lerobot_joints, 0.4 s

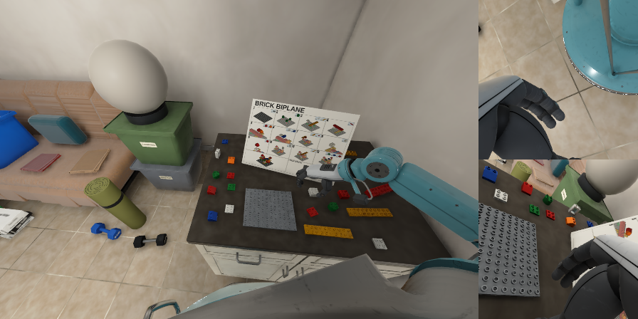R joints -21 60 13 127 68 -60 -11, 343 -334 1024, 0 0 -100, 81 58 0, 52, tips 15 13 124, 21 80 125, 4 81 125. L joints -16 6 -7 28 0 -16 7, -75 280 557, -69 6 -72, -73 -3 69, 52, tips 15 -13 124, 21 -80 125, 4 -80 125. Torso joints 444. Base. Head -14 47. Camera 107 -20 1501, 66 -17 -73, -25 -97 0
{"right_j1.pos": -20.7, "right_j2.pos": 60.4, "right_j3.pos": 13.0, "right_j4.pos": 126.9, "right_j5.pos": 67.6, "right_j6.pos": -59.7, "right_j7.pos": -11.4, "right_grip.pos": 54, "right_thumb_x.pos": 15.4, "right_thumb_y.pos": 13.1, "right_thumb_z.pos": 124.0, "right_index_x.pos": 21.1, "right_index_y.pos": 80.2, "right_index_z.pos": 125.1, "right_middle_x.pos": 4.1, "right_middle_y.pos": 80.6, "right_middle_z.pos": 124.8, "left_j1.pos": -16.2, "left_j2.pos": 5.6, "left_j3.pos": -6.8, "left_j4.pos": 28.1, "left_j5.pos": 0.1, "left_j6.pos": -15.7, "left_j7.pos": 6.9, "left_grip.pos": 54, "left_thumb_x.pos": 15.4, "left_thumb_y.pos": -13.4, "left_thumb_z.pos": 124.0, "left_index_x.pos": 21.1, "left_index_y.pos": -80.0, "left_index_z.pos": 125.1, "left_middle_x.pos": 4.2, "left_middle_y.pos": -80.5, "left_middle_z.pos": 124.8, "t1.pos": 443.9, "forward.pos": 0.0, "left.pos": 0.0, "turn_left.pos": 0.0, "pan.pos": -14.3, "tilt.pos": 46.9}

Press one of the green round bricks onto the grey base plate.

{"right_j1.pos": -33.8, "right_j2.pos": 58.5, "right_j3.pos": 30.3, "right_j4.pos": 112.8, "right_j5.pos": 90.4, "right_j6.pos": -64.8, "right_j7.pos": -49.1, "right_grip.pos": 54, "right_thumb_x.pos": 15.5, "right_thumb_y.pos": 12.8, "right_thumb_z.pos": 124.0, "right_index_x.pos": 21.1, "right_index_y.pos": 80.4, "right_index_z.pos": 125.2, "right_middle_x.pos": 4.1, "right_middle_y.pos": 80.8, "right_middle_z.pos": 124.9, "left_j1.pos": -16.4, "left_j2.pos": 5.6, "left_j3.pos": -6.7, "left_j4.pos": 28.6, "left_j5.pos": 0.1, "left_j6.pos": -16.0, "left_j7.pos": 6.9, "left_grip.pos": 54, "left_thumb_x.pos": 14.8, "left_thumb_y.pos": -13.2, "left_thumb_z.pos": 123.7, "left_index_x.pos": 21.1, "left_index_y.pos": -80.2, "left_index_z.pos": 125.1, "left_middle_x.pos": 4.3, "left_middle_y.pos": -80.6, "left_middle_z.pos": 124.8, "t1.pos": 443.4, "forward.pos": -0.2, "left.pos": -0.1, "turn_left.pos": 0.0, "pan.pos": -14.3, "tilt.pos": 46.9}
